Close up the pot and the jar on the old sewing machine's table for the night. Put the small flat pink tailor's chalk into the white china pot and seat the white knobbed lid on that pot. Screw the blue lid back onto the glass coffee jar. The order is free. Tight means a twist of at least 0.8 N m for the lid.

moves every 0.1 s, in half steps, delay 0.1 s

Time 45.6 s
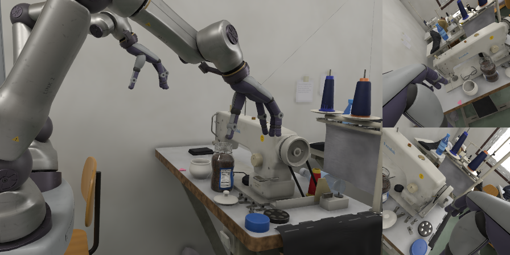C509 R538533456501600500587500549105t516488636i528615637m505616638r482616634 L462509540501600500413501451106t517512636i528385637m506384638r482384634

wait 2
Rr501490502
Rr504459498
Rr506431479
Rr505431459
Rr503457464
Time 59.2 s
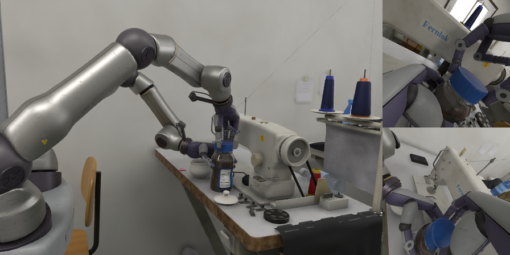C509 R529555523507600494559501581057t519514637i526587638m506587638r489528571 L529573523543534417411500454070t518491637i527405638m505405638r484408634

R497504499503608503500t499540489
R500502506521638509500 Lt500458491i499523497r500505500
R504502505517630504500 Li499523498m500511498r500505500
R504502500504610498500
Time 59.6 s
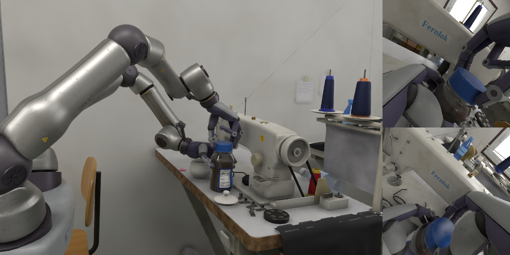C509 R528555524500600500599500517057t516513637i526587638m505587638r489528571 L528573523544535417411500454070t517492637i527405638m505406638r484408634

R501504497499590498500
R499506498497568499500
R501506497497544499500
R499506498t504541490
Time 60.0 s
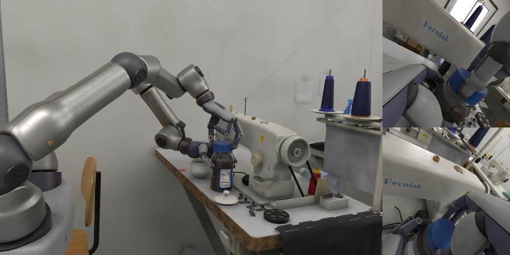C509 R529556524501600502590500456057t515513637i526586638m506586638r489528571 L529573523544534417411500454070t516491637i527404638m505405638r484407634

hold
hold
R501506497498500501500
hold
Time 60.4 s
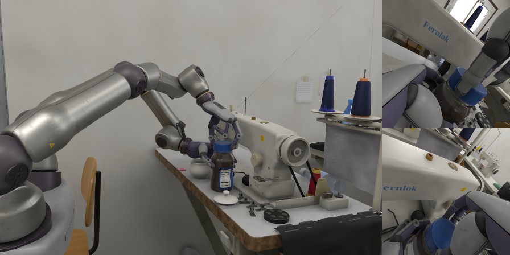C509 R528556524501600501589500454057t515513637i526586638m506586638r489528571 L529573523544534417411500454070t516491637i527404638m506405638r484407634

hold
R500500500500500500500
hold
Lt503458491i499524497m500513498r499506500
Rt505541490 Li499524497r499506500
R500500500 Li499524497r499506500
Li499524497r499506500
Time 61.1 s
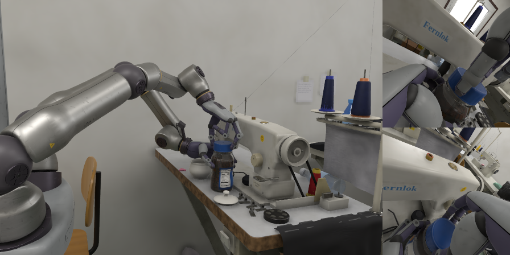C509 R528556524501600501589500454057t516513637i526586638m506586638r489528571 L529573523544534417411500454070t516491637i527405638m506405638r484407634

Li499524497r499506500
Li499524498r499506500
Rt502532494i499484497m500484496
Rt501511499i500495499m500494499
Rt500499500i500501500m500501500 Li499524497r499506499
Rt500499500i500501500m500501500 Li499524497r499506499
Rt500499500i500502500m500502500 Li499524497r499506499
Rt500499500i500502500m500502500 Li499524498r499506500
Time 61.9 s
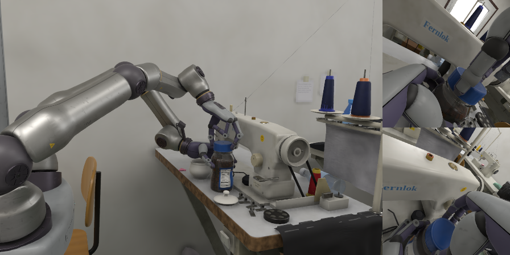C509 R528556524501600501589500454062t517510637i526588638m506588638r489528571 L528573523544534417411500453070t517491637i527404638m506405638r484407634

Rt500496500i501506500m500506500r500500503
Rt500494500i501508500m500508500r500501509
Rt500496500i501506500m500506500r500501512
Rt500499500r500502512 Li499524497r499506500
Rt500502500r500502508 Li499524497r499506500
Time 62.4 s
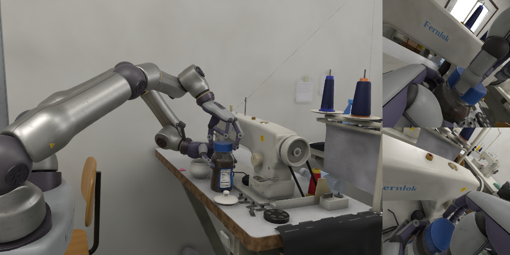C509 R528556524501600501589500454074t517505637i527596638m506596638r489529581 L528573523544534417412500453070t517491637i527404638m505405638r484407634

R500504500498500501500r500501505 Li499524497r499506500
R501508497496498502500 Li499524498r499506500
R502506499496480502500r500500502 Li499524498r499506500
R502502499498460501500 Li499524498r499506499
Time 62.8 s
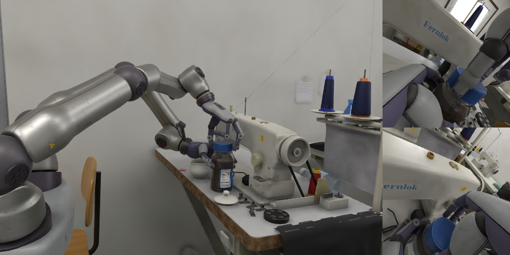C509 R529557524500600499590500456073t517507637i527596638m506596638r489530587 L529573523544534417412500453070t517491637i527404638m505405638r484407634

R500500500501438502500 Li499524498r499506499
R498500501501420502500 Li499524498r499506499
R498498501503410501500 Li499524498r499506500
R498500501503408501500 Li499524497r499506500
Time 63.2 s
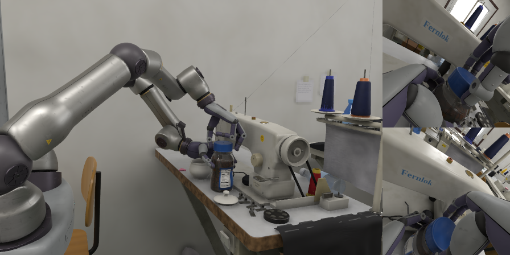C509 R529557524500600498600500506073t517507637i527596638m506596638r489530588 L528573523544534417412500453070t517491637i527404638m505405638r484407634

R500500500503418501500 Li499524497r499506500
R500498500503430501500 Li499524498r499506500
R500498500503434501500 Lt502459491i499524498r499506500
R502498499501440502500 Li499524498r499506500
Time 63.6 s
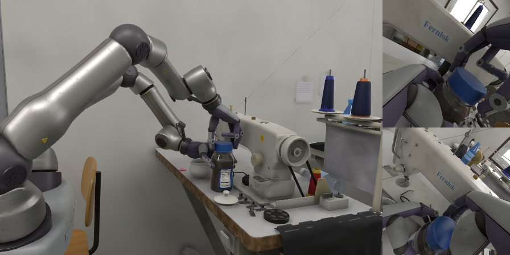C509 R528557524500600498579501561073t517507637i527596638m506596638r489530588 L529573523544534417412500453070t517491637i527404638m505405638r484407634

R502500499501444502500 Li499524497r499506500
R501502502501444502500 Li499524497r499506500
R501500502500438500500 Li499524498r499506499
R498500501501432502500 Li499524498r499506499
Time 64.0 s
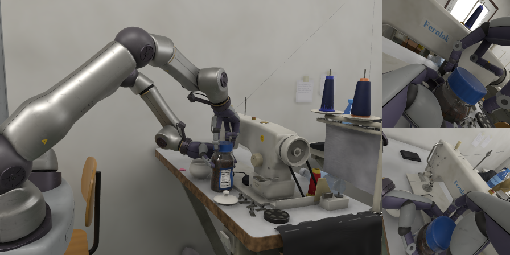C509 R529557524500600499546501589073t517507637i527596638m506596638r489530588 L529573523544534417412500453070t517491637i527404638m506405638r484407634

R496498502501432502500 Li499524498r499505499
R498500501501444502500 Li499524498r499506500
R498502501501460502500 Li499524498r499506500
R499502498501478502500 Li499524498r499506500
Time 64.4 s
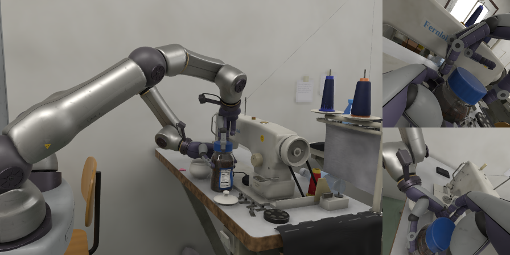C509 R528557525500600499502501600073t517507637i527596638m506596638r489530588 L529573523544534417412500453070t517491637i527404638m505405638r484407634

Li499524498r499506500
Li499524498r499506500
Rt500504500i500497500m500496500 Li499524498r499506500
Rt500506500i500495500m500495500 Li499524498r499506500
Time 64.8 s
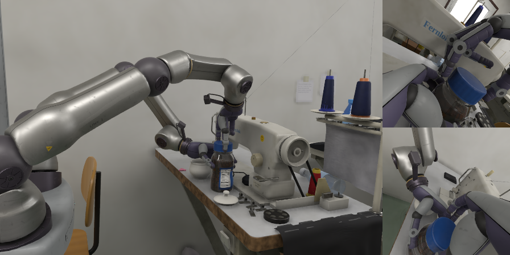C509 R528557524500600500496500600073t517507637i527596638m506596638r489530588 L529573523544534417412500453070t517491637i527404638m505405638r484407634

Rm500495500 Li499524498r499506500
Rt500505500i500495500m500495500 Li499524498r499506500
Rt500505500i500495500m500495500 Li499524498r499506499
Rt500499500i500495500m500494500 Li499524498r499506499
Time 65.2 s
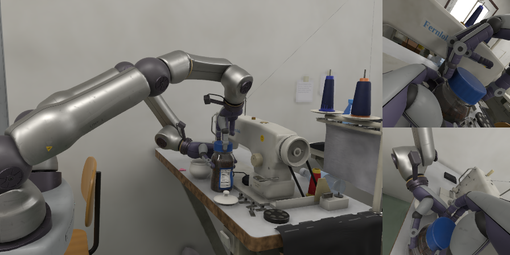C509 R528557524500600500496500600061t517512637i526590638m506590638r489530588 L529573523544534417412500453070t517491637i527404638m505405638r484407634

Rt500507500m500496499r500500499 Li499524498r499506499
Rt501523497i499490499m500489497r500499496 Li499524498r499506500
Rt502538492i499483498m500483495r500498495 Li499524498r499506500
Rt503540490i498480497m500480494r500499495 Li499524498r499506500
R500500500500506500500t503541489i498478496m500478493r500499495 Li499524498r499506500
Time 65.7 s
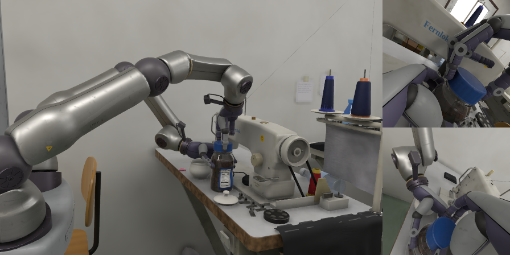C509 R528557524500600500496500600057t517514637i526588638m506588638r489529584 L528573523544534417412500453070t517491637i527404638m506405638r484407634

R501500502497524499500r500499495 Li499524498r499506500
R501500502497544499500r500499495 Li499524498r499506500
R502502499499556498500r500499495 Li499524498r499506500
R501502497499562498500r500499495 Li499524497r499506499
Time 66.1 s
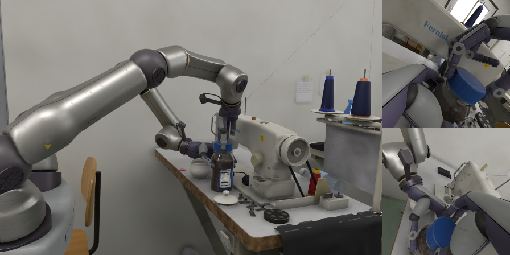C509 R528557524499600499519501598057t517515637i526588638m505588638r489528578 L529573523544534417411500454070t517491637i527404638m505405638r484407634

R501502497499562498500r500499495 Li499524497r499506499
R502502499499560498500 Li499524498r499506499
R500502500500558500500r500500496 Li499524498r499506500
R500502500500556500500 Li499524498r499506500
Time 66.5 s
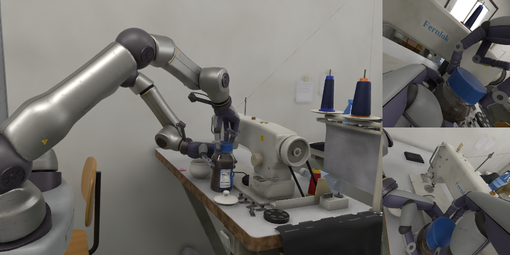C509 R528557524500600499561501579057t517515637i526588638m505588638r489527573 L528573523544534417411500454070t517491637i527404638m506405638r484407634

R500502500497558499500 Li499524498r499506500
R502502499497568499500 Li499524498r499506500
R501502497499576498500 Li499524498r499505500
R503502497499586498500 Li499524498r499505500
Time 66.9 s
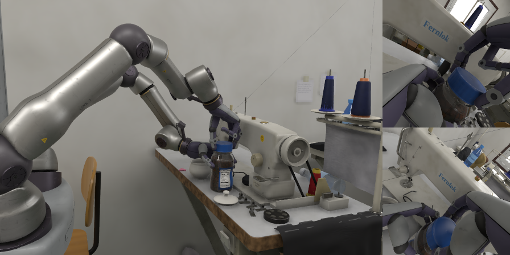C509 R528557524499600499593501536057t517515637i526588638m506588638r489527570 L528573523544534417411500454070t517491637i527404638m505405638r484407634

R504500498497598499500 Li499524498r499505500
R502500499497590499500 Li499524498r499505500
R499500498497564499500 Li499524498r499506500
R501500497497546499500 Li499524498r499506500
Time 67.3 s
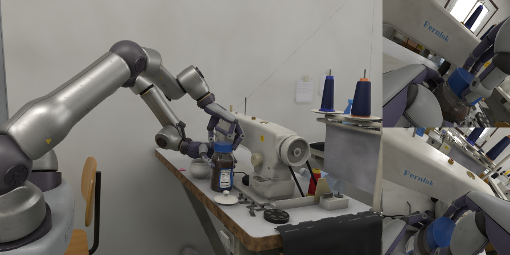C509 R528557524499600500598501479057t517515637i526588638m506588638r489527570 L529573523544534417411500454070t517491637i527404638m506405638r484407634

R502500499497542499500 Li499524498r499506499
R502500499499534498500 Li499524498r499505499
R501500497499516498500 Li499524497r499505499
R501500497 Li499524498r499506500
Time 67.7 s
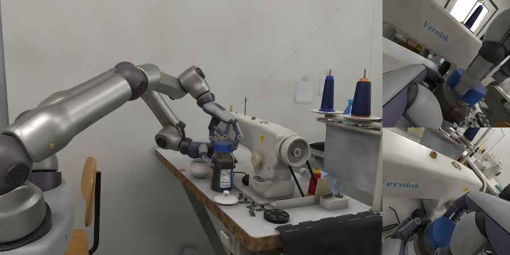C509 R528557524499600500589500454057t517514637i526588638m506587638r489527570 L529573523544534417411500454070t517491637i527404638m506405638r484407634

Li500524498r499506500
Li500524498r499506500
R500500500500500500500 Li500524498r499506500
Li500524498r499506500
Li500524498r499506500
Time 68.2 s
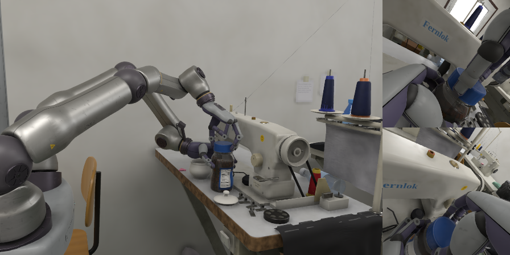C509 R528557524499600500588501453057t517514637i526588638m505587638r489527570 L529573523544534417411500454070t517491637i527404638m506405638r484407634

Li500524498r499506500
Rt501525496i499487499m500487497 Li500524498r499506500
Rt500504500i500498500m500498500 Li500524498r499506500
Rt500499500i500501500m500501500 Li500524498r499505500
Rt500499500i500501500m500502500 Li500524498r499505500
Rt500499500i500502500m500502500 Li500524498m500512499r499505499
Rt500499500i500503500m500503500 Li500524498r499506499
Rt499493500i501507500m500507500r500500505 Li500524498r499506500
Rr500501510 Li500524497m500513498r499506500
